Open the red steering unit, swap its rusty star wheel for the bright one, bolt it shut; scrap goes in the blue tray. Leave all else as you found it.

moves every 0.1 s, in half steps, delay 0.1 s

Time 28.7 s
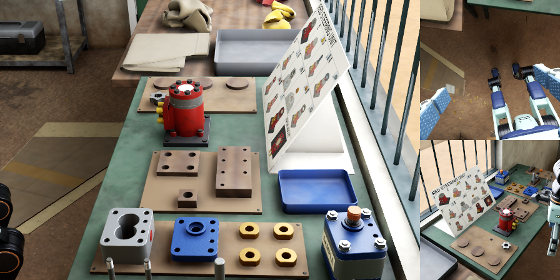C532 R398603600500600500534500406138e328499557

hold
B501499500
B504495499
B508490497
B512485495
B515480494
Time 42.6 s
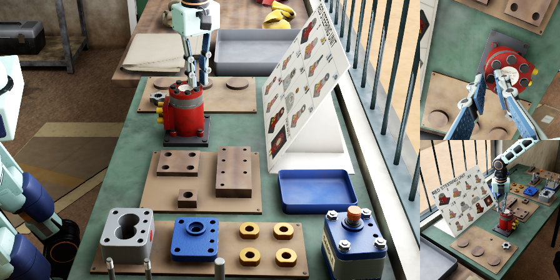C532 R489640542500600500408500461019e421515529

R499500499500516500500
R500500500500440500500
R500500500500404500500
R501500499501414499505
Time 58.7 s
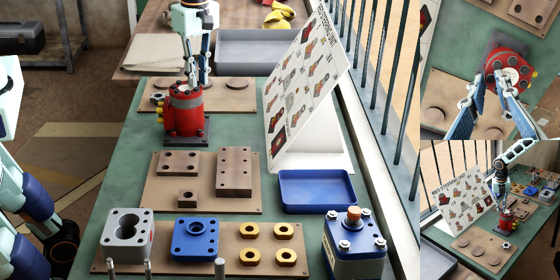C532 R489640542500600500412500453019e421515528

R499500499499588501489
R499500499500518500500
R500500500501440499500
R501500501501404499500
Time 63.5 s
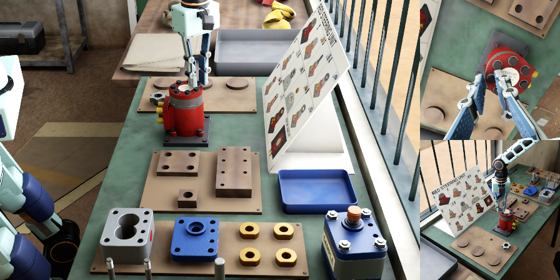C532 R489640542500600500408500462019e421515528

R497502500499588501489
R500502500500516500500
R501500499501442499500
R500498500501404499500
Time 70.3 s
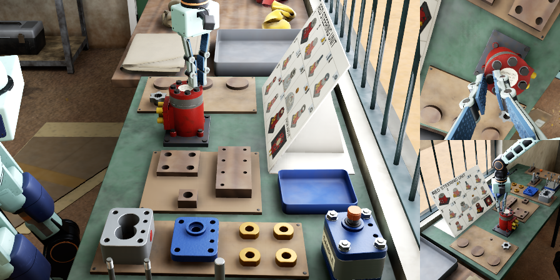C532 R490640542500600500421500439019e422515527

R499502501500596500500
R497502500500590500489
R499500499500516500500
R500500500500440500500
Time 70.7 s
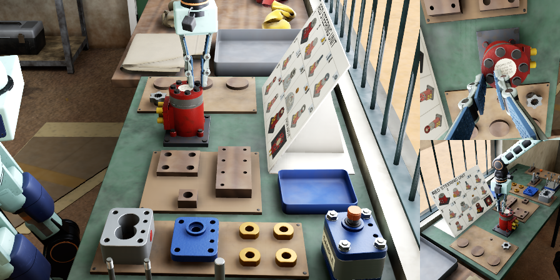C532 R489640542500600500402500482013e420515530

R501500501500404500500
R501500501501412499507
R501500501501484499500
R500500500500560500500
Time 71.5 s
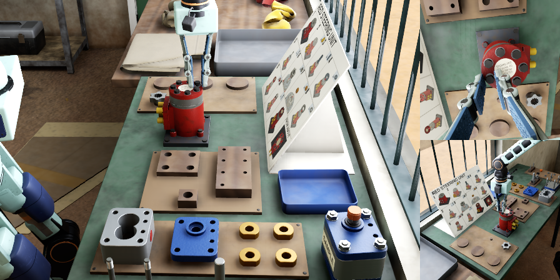C532 R489640542500600500403500474014e421516530

R501500499500404497500
R501498499501414499505
R503498500500484500500
R501500501500558500500
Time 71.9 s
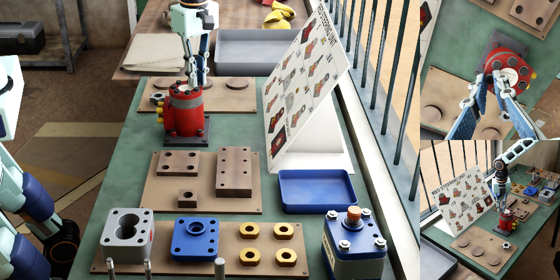C532 R490640542500600500421500439019e421515527

R499502501501584501500
R497500500501576501500
R500500500499544501500
hold
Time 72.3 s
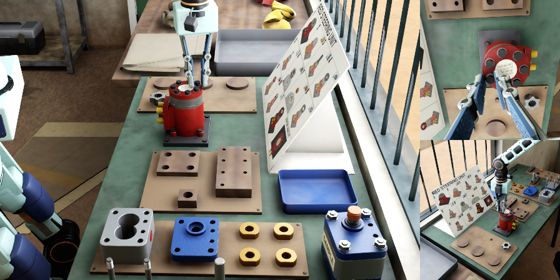C532 R489640542500600500401500486019e420516531

hold
hold
R500500500501468499489
R500500500501436499500
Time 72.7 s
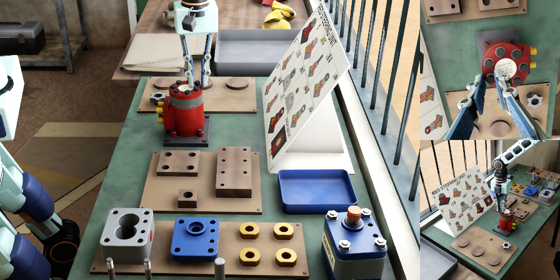C532 R489640542500600500404500470016e421515530

R500500497500416500500
R501498499500418500505
R503498500500486500500
R503500500500560500500
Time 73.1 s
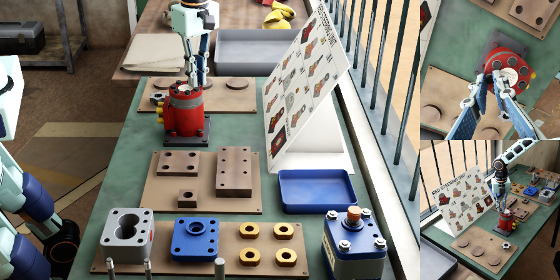C532 R490640542500600500416500445019e422515527

R499502501500594500500
R499500501500588500489
R497500500500518500500
R500500500500440500500
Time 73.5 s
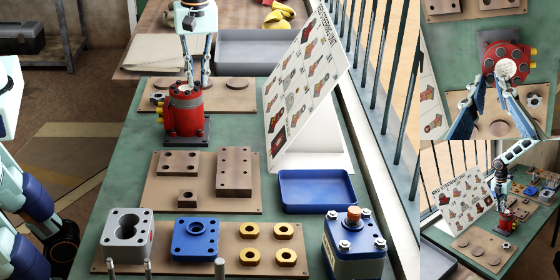C532 R489640542500600500402500482014e420516530

R501500499500404500500
R501500499501412499506
R503500500501484499500
R501500501500560500500
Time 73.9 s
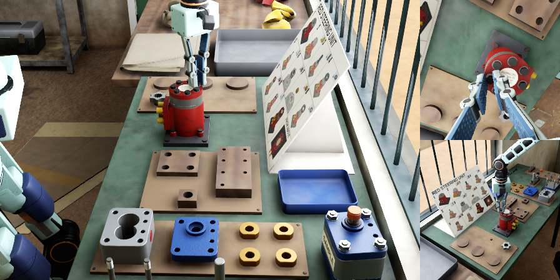C532 R490640542500600500416501445019e422515526

R499500501499596501500
R499500501499586501490
R500500500500516500500
R501500499501442499500
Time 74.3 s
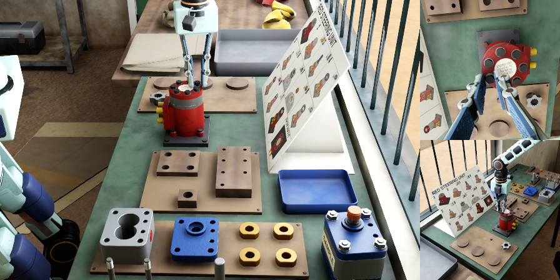C532 R489640542500600500402500482015e421516531

R501500499501404499500
R503500500500412500505
R503500500500482500500
R499500501500558500500
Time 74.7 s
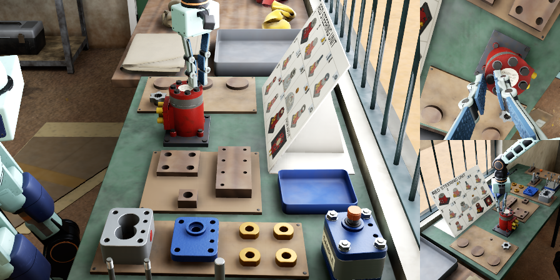C532 R490640542500600500421500439019e422515527

R497500500500596500500
R499500501500586500490
R500500500500516500500
R500500500500442500500
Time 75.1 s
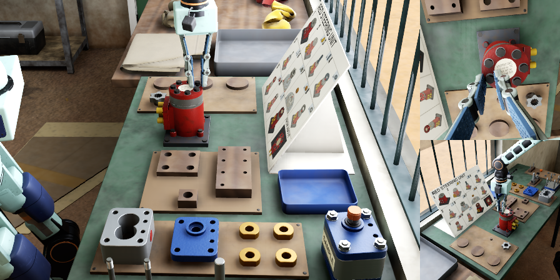C532 R489640542500600500403500475012e420516530

R501500499500404500500
R503498500501412499507
R503500500501482499500
R500500500500558500500
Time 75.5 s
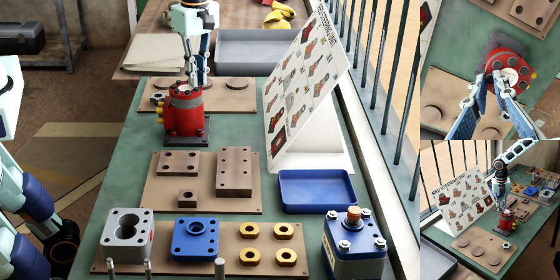C532 R490640542501600500421501439019e422515527

R497502500500594503500
R499500501499588501489
R500500500500516500500
R500500500501440499500
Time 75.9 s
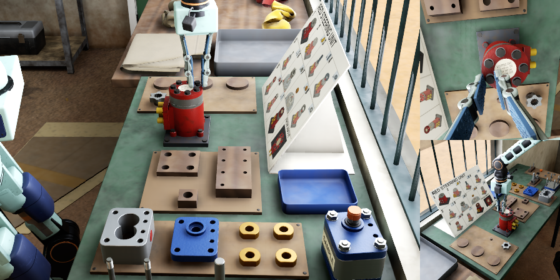C532 R489640542500600500402500482014e421516530

R501500501501404499500
R503500500500414500505
R503500500500484500500
R500500500500560500500
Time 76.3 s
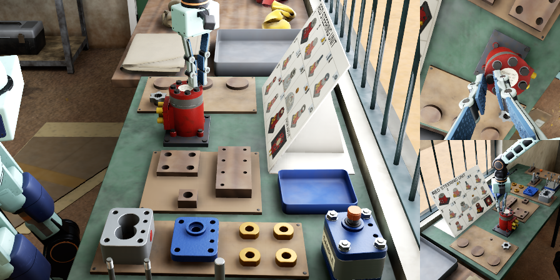C532 R490640542500600500421500439019e422515527

R497500500500596500500
R499500501500588500490
R500500500500516500500
R500500500500440500500
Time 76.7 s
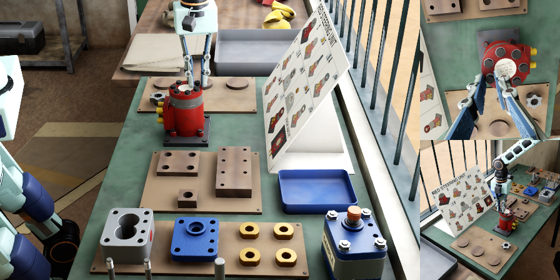C532 R489640542500600500402500482013e420516530

R501500499500404500500
R501498499501414499507
R503498500501482499500
R503500500500558500500
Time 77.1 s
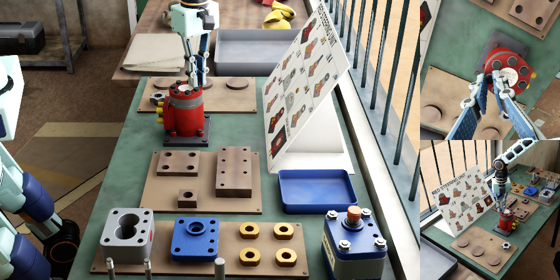C532 R489640542500600500421501439018e422515526

R499502501499584501500
R499502501499574501500
R500500500500546500500
R500500500
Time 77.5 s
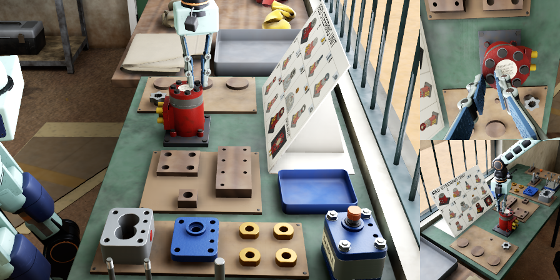C532 R489640542500600500401500485019e421516531

hold
hold
hold
R500500500500500500488
hold
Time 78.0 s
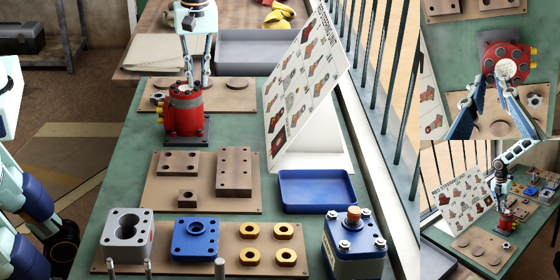C532 R489640542500600500401500486015e420516531

hold
hold
hold
hold
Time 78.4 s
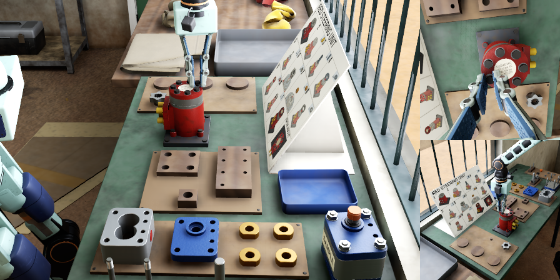C532 R489640542500600500401500486013e420516531

R501498501500494500500
R501498501500470500500
R501498501501444499500
R501498501501430499500
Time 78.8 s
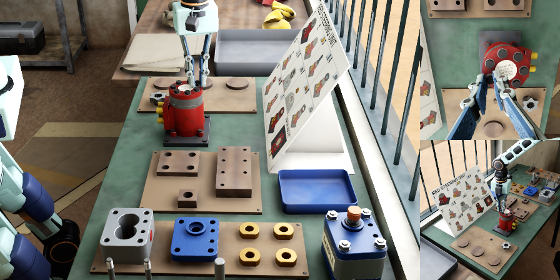C532 R489640542500600500409500460013e421515529

R503498500500432500500
R503498500500456500500
hold
hold
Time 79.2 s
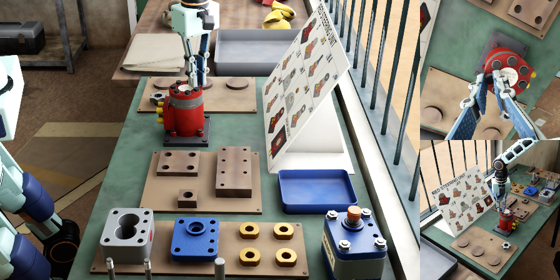C532 R489640542500600500422500437013e422515527

R501498501501500499510
R501498501501500499506
hold
R499502499
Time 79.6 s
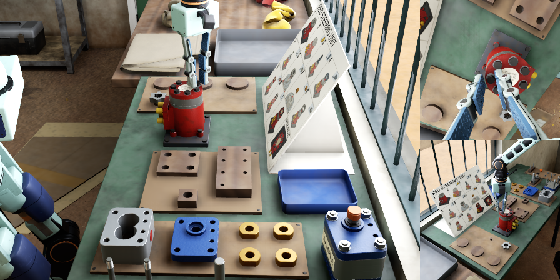C532 R490640542500600500422501437019e422515526

R499502499499506501500
R499502499499530501500
R500500500500556500500
R500500500500568500500
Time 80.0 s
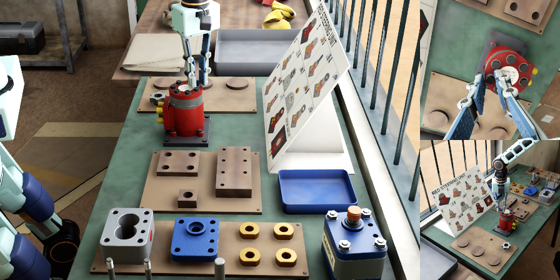C532 R489640542500600500408500461019e421515528

R500500500500568500488
R500500500500542500500
R499500501500514500500
hold
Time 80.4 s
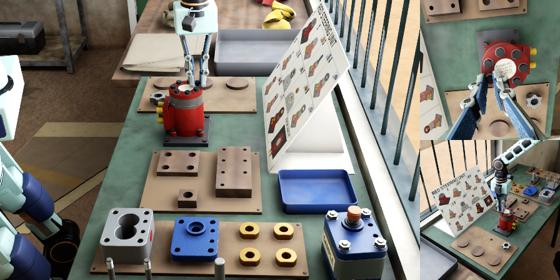C532 R489640542500600500401500487012e420516531

hold
hold
R500500500500494500500
R501500499500470500500
